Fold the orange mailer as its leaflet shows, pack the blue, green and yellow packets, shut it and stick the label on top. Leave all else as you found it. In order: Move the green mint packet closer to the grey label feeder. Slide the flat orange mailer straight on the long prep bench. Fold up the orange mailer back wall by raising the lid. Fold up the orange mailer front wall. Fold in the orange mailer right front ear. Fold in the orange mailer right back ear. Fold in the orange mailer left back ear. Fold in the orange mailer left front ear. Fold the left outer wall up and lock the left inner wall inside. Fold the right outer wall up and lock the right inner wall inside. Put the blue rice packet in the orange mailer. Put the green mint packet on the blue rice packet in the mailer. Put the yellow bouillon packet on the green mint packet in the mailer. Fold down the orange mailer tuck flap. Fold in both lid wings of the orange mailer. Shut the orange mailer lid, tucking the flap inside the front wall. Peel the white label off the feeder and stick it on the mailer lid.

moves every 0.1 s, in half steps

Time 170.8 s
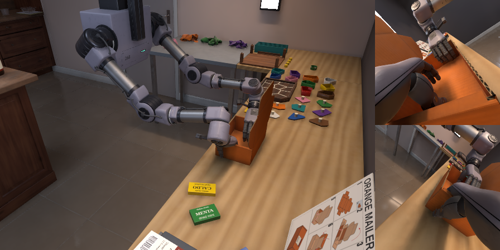C530 R535674489502600508541491591010t516548624i523572625m505575625r487571621l466575609e460626504 L566671519492594467525534591046t515483625i523422625m505422625r486422622l465422609e509620591

hold
Rt500500499i500502500m500502500r500502500l500501500
Rt500499500i500502500m500502500r500502500l500502500
Rt500494500i501506500m500506500r499506500l499505500
Rt500484500i501509500m500509500r499509500l498509500 Lt500505500
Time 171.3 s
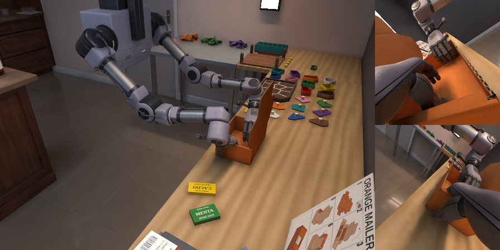C530 R535674488502600509542491590019t516544624i523577625m505579625r487576621l465579609e460627504 L566671519491594467525534591046t515483624i523422625m505422625r486422622l465422609e509620591

Rt500480500i501511500m500511500r499511500l497513499 Lt500506500
Rt499477500i501511500m500512500r499511500l497513498
Rt499478500i501511500m500512500r499511500l498510497
Rt500481500i501511500m500511500r499511500l498508496
Rt500485500i501511500m500511500r499510500l498509495
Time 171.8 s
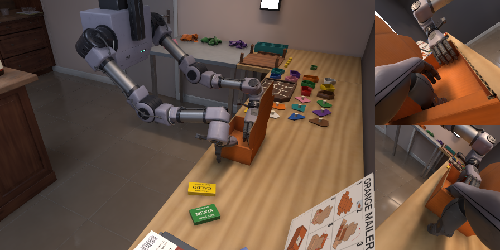C530 R535674489502600509542491590069t515512624i525595625m505598625r485593621l462595607e460627504 L566671519491594467525534591046t515483624i523422625m505422625r486422622l465422609e509620591

Rt500487500i501511500m500510501r499511500 Lt500506501
Rt500488500i501509499l497513492
Rt500489500m500503500r499506500l497511492
Rr500505500l498507495
Rt500496500l500499500
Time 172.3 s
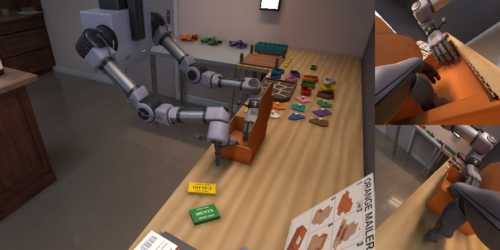C530 R535674488503600509542491590095t515496624i526606624m505606625r484605622l460605601e460627504 L566671519492594467525534591047t515484625i523422625m505422625r486422622l465422609e509620591

Rl501497502
hold
Rr500499500
R500500502i500499500r500498500
R501496504502502500500r500497500
R502494508501504498500i500498501r500497500
R502490510501506498500r500497500
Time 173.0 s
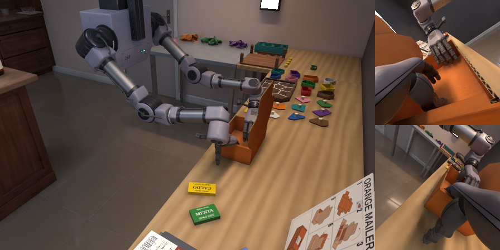C530 R535673489503599510543490590096t515495625i526605624m505606625r484603622l460602603e459627504 L567671519492594467525534591047t515484625i523422625m505422625r486422622l465422609e509620591

R505488511503506497500i500497501m500499500
R506476509505506497500m500498500r500497500
R507460502505506495500i500497500m500498500l500501500
R506442499507506494500i500498500m500497500r500498500l500499500 L495502503
R507432494509506496500i500498500l500499501 L493494504
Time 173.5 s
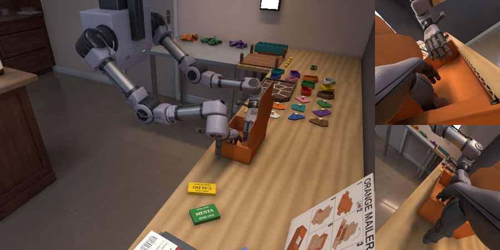C530 R537665491508599513547485587092t515495625i525600625m505604625r484600621l460602603e458628504 L566671519491594467525534591048t515485625i523422625m505422625r486422622l465422609e508621591

R503430487509510496500i500498500m500497500r500499500l500498501 L489472507t500504499
R497434478509514496500m500497500 L488446509500504500500t500501499
R476454459508526498500m500497500l500498501 L492424508500508500500t500497499
R453476433507544502500l500498501 L496412507500514500500t500496500
R433496409503558505500l501498501 L501416504498516500500
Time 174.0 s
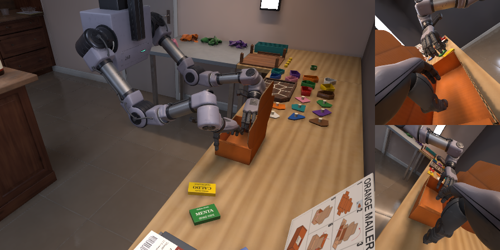C530 R534651482513598518563478575089t515495625i525598625m505600625r485599621l461599605e451631497 L564657521490594468529534589049t515486624i523422625m505422625r486422622l465422609e507623591

R421506396503566505500m500499500l501498501 L503436503500514502500
R419510394501568506500l500498501 L502464501500508502500
R414510389501570506500l500498501 L500482502
R416510391501570506500 L498498500
R416510391502570508500
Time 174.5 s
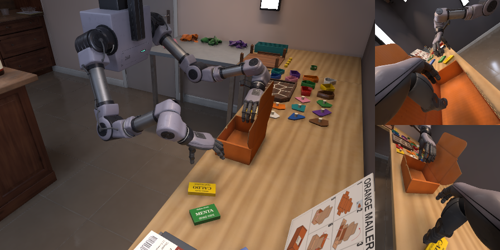C530 R513652455516598511595482526089t515495625i525598625m505599625r485599621l462596606e420638483 L564648522487594468535534587047t515484624i523422625m505422625r486422622l465422609e510619591

R418510392502570508500
R421508394501570506500l500501500
R418510390501572506500
R416510393501570506500
R421510394501568506500
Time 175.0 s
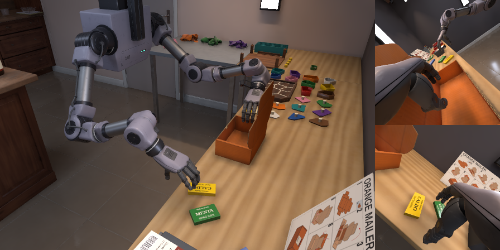C530 R492654427515599503593487465089t515495625i525598625m505599625r485599621l461597606e395633473 L564648522487594468535534587047t515484624i523422625m505422625r486422622l465422609e510619591

R424510397501566506500
R436508415501556506500
R454506439499540506500
R475506465499522504500
R490504486500510502500
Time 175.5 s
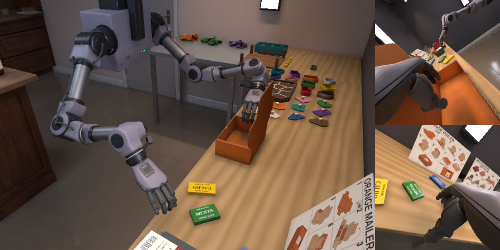C530 R478656409511599499571491431089t515495625i525598625m505599625r485599621l462596606e388628469 L564648522487594468535534587047t515484624i523422625m505422625r486422622l465422609e510619591

hold
hold
hold
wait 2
L501498498
hold
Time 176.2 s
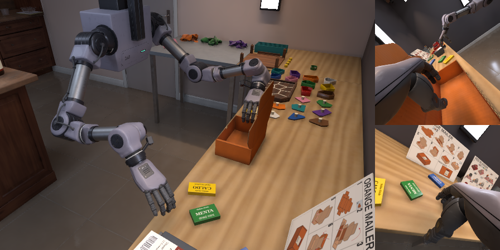C530 R478656408511599499570491430089t515495625i525598625m505599625r485599621l462596606e388628469 L564648521487594468535534587047t515484624i523422625m505422625r486422622l465422609e510619591

hold
hold
hold
B500497504
B499490515
B497480530
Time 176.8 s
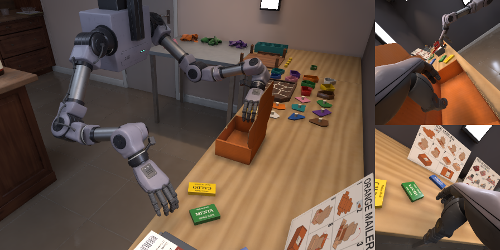C530 R482656408511599499572491431089t515495625i525598625m505599625r485599621l462596606e389628467 L565648523488594468533534588047t515484624i523422625m505422625r486422622l465422609e509619591

B496469545
B496460558
B496453569
B496450574
B495448577
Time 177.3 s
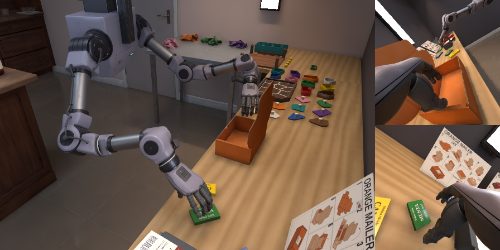C530 R508656407511599501586492449089t515495625i525598625m505599625r485599621l462596606e404628446 L564648538496594466512534593047t515484624i523422625m505422625r486422622l465422609e496619592

B495448577
B496451572
B497456565
B497463555
B497472542
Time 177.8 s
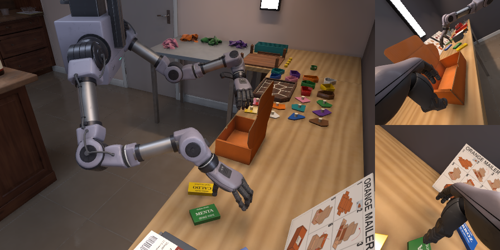C530 R536656413510599504595492470089t515495625i525598625m505599625r485599621l462596606e426628426 L560648553504594466491534593047t515484624i523422625m505422625r486422622l465422609e481619590

B498483526
B499493511
hold
hold
hold
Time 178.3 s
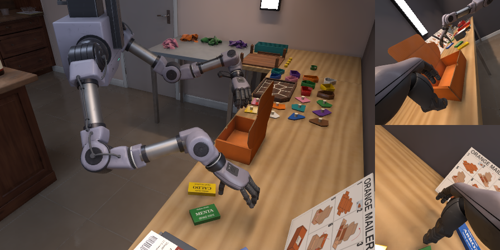C530 R539656414510599504596492473089t515495625i525598625m505599625r485599621l462596606e431628423 L559648555505594466488534593047t515484624i523422625m505422625r486422622l465422609e478619589

hold
hold
hold
R497502482500508500500
R495502459499520502500
R491504423499536504500
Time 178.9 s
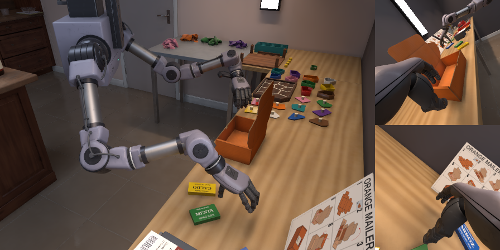C530 R539657409510599503593492465089t515495625i525598625m505599625r485599621l462596606e431627422 L559648555505594466488534593047t515484624i523422625m505422625r486422622l465422609e478619589

R491506393498550506500
R488508374498560508500
R487508370498562508500
R487508371496562505500
R486508380496558505500
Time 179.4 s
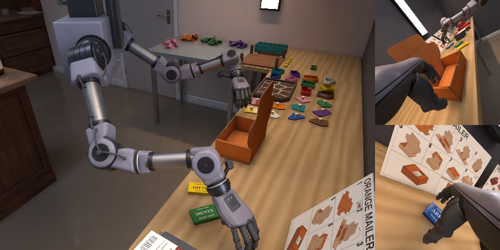C530 R535659377505600499564496423089t515495625i525598625m505599625r485599621l462596606e438624421 L559648555505594466488534593047t515484624i523422625m505422625r486422622l465422609e478619589

R488508409496544505500
R493504438496530505500
R497502472497516503500
hold
R500502500
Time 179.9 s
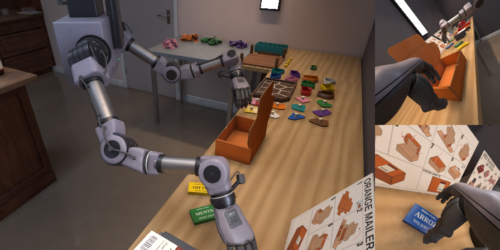C530 R534659366501600497548497412089t515495625i525598625m505599625r485599621l462596606e447622424 L559648555505594466488534593047t515484624i523422625m505422625r486422622l465422609e478619589

hold
Rt500501500i500498500m500498500r500498500l500498501
R500508500t500504500i500495500m500495500r501494500l501496502
R498518501t500504500m500495500l501496502
R495536503500502500500t500504500i500495500m500495500r501494500l501496502
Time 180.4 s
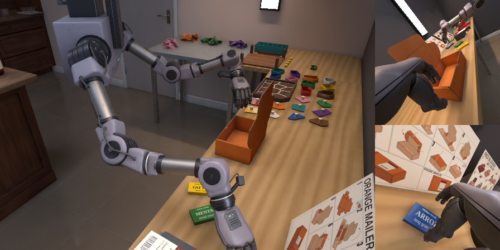C530 R534662366501600497548497413080t515499625i525593625m505594625r485593621l462592608e447622425 L559648555505594466488534593047t515484624i523422625m505422625r486422622l465422609e478619589

R495548503t500504500i500495500m500495500r501494500l501496502
R498552501t500504500i500495500m500495500r500495500l501496501
R499548502t500504500i500495500m500495500r500495500l501496501
R500538500t500503500i500495500m500495500r500495500l501496500
R500526500t500503500i500495500m500495500r500495500l500499499
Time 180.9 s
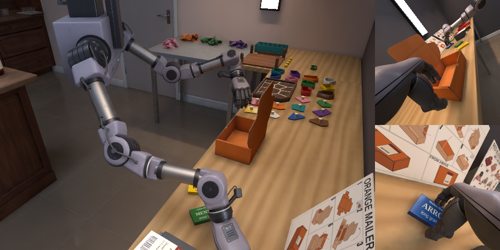C530 R533674366501600497548497412067t515504625i524585625m505586625r486585621l465582611e448625428 L559648555505594466488534593047t515484624i523422625m505422625r486422622l465422609e478619589

R500512500t500504500i500495500m500495500r500495500l500501499
R500504500500502500500i500495500m500495500r500495500l499503498
Rt500504500i500495500m500495500r500495500l499503498
R500500500t500504500i500495500m500495500r500495500l499503498
Rt500504500i500495500m500495500r500495500l498508498
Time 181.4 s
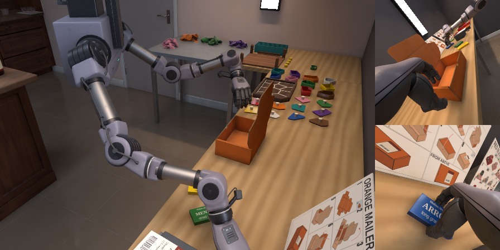C530 R533674366501600497547497412056t515508625i523579625m505579625r486578622l465580611e448626429 L559648555505594466488534593047t515484624i523422625m505422625r486422622l465422609e478619589

Rt500499500i500500499m500495500r500501500
Rt500503500i500499500m500501500r500500501
Rt500509500i500497500m500501500r500499500
Rt500514499i500494500m500499499
Rm500497499
Rt501512499i499493499m500496499
hold
R500498500
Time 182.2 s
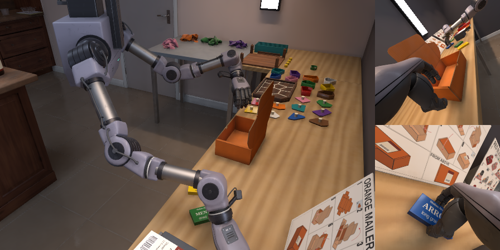C530 R533674366501600497547497412053t515510624i523578625m505578625r486578622l463588609e448626429 L559648555505594466488534593047t515484624i523422625m505422625r486422622l465422609e478619589

R500490500
R499478502500498500500
R499462518500492500500
R499454541500484500500
R497458578500472500500
